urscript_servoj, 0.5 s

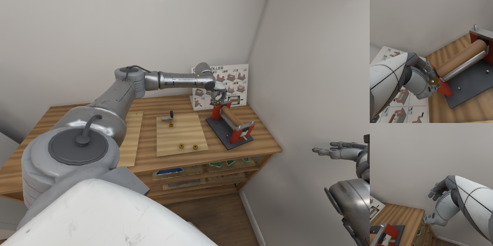R joints 27 35 -30 140 6 -101 111, 588 -186 308, 50 50 -70, 70 -71 -1, 50, tips 13 18 134, 25 84 135, 6 84 136, -11 84 132. L joints 60 56 -65 86 73 -45 12, 768 274 167, 0 -1 -100, -85 53 -1, 18, tips 16 -34 133, 25 -70 135, 4 -67 135, -11 -47 60. Torso joints 850. Base. Head 36 47. Camera 121 49 689, 55 40 -73, 59 -81 0
servoj([0.4683, 0.6183, -0.5255, 2.4499, 0.1065, -1.7668, 1.9366]) # right
rq_move(133) # right
set_thumb([0.013, 0.018, 0.134]) # right
set_index([0.025, 0.084, 0.135]) # right
set_middle([0.006, 0.084, 0.136]) # right
set_ring([-0.011, 0.084, 0.132]) # right
servoj([1.0543, 0.9836, -1.1342, 1.5081, 1.2668, -0.7886, 0.2138]) # left
rq_move(211) # left
set_thumb([0.016, -0.034, 0.133]) # left
set_index([0.025, -0.070, 0.135]) # left
set_middle([0.004, -0.067, 0.135]) # left
set_ring([-0.011, -0.047, 0.060]) # left
set_torso([0.850])
set_base([0.000, 0.000, 0.0000])
set_head([0.6300, 0.8191])

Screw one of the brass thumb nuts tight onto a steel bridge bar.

set_index([0.025, 0.083, 0.136]) # right
servoj([1.0544, 0.9820, -1.1338, 1.5036, 1.2827, -0.7875, 0.1900]) # left
rq_move(206) # left
set_thumb([0.016, -0.034, 0.132]) # left
set_index([0.025, -0.071, 0.135]) # left
set_middle([0.004, -0.069, 0.135]) # left
set_ring([-0.011, -0.046, 0.060]) # left
set_base([0.000, 0.000, -0.0002])
set_head([0.6281, 0.8191])
